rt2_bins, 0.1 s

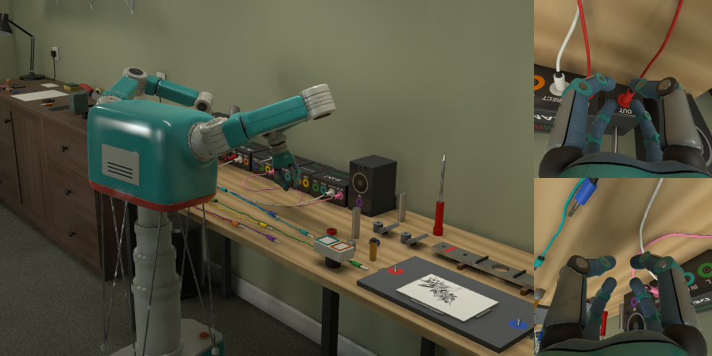R 360 -312 848, 15 -27 -95, 94 -25 22, 28, tips 0 -20 123, 20 0 123, 0 21 123, -21 0 124. L 563 262 837, 30 6 -95, -79 58 -21, 27, tips 0 20 123, 21 0 123, 0 -21 123, -21 0 124. Base. Camera -1397 -1715 1611, 72 62 -31, 65 -76 0

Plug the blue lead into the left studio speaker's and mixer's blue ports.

0 123 131 127 128 128 111 198 128 128 128 128 128 128 128 128 128 128 128 128 122 142 128 129 128 154 200 128 128 128 128 128 128 128 128 128 128 128 128 128 128 128
